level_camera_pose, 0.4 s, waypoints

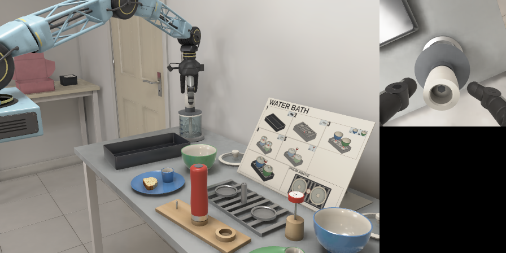R -6 373 1717, 0 100 -1, -5 1 100, 74, tips 0 -50 176, 30 120 162, 0 47 178, -30 122 159. Camera 571, -1 29 96, 100 2 0
R498593679500600499495501600074t500500500i500500500m500500500r500500500

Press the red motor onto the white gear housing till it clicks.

R499582675499600500495500600074t500502500i500506496r500503498
